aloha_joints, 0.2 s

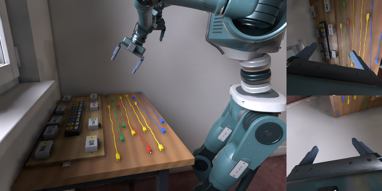R joints 133 43 -127 115 86 -93 -56, 456 -300 1130, 26 -51 -82, 89 46 0, 110. L joints 103 -1 -112 83 74 -74 4, 536 -45 1014, 51 11 -85, -85 -7 -52, 110. Torso joints 449. Base. Camera 210 839 1155, 24 -92 -30, -97 -25 0
[1.802, -0.016, -1.955, 1.444, 1.294, -1.286, 0.074, 1.00, 2.314, 0.759, -2.218, 2.007, 1.503, -1.630, -0.976, 1.00, 0.449, 0.000, 0.000, 0.000]

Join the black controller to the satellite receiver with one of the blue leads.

[1.814, -0.016, -1.955, 1.445, 1.307, -1.287, 0.069, 1.00, 2.327, 0.756, -2.220, 2.002, 1.513, -1.632, -0.985, 1.00, 0.435, 0.000, 0.000, 0.000]
